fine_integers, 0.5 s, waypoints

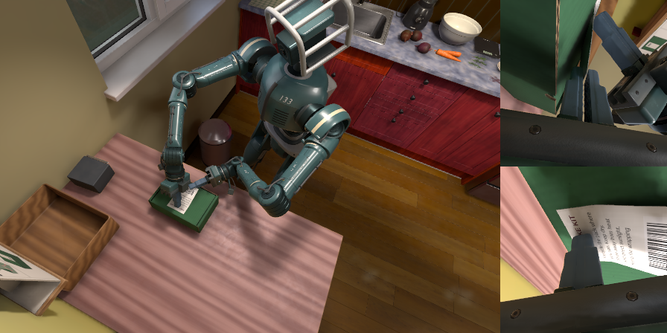R 586 68 91, 27 39 -88, -84 -35 -41, 0. L 503 34 94, 97 -15 -17, 18 10 98, 4. Base. Camera 656 506 1047, -36 -38 -85, -82 57 9
58560,6797,9059,-22390,14100,-214,0,50275,3413,9379,13125,12791,9320,434,0,0,0

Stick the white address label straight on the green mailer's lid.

58551,6705,8296,-22443,14148,-174,4,50227,3402,9782,13140,12802,9300,1434,2,-16,-1
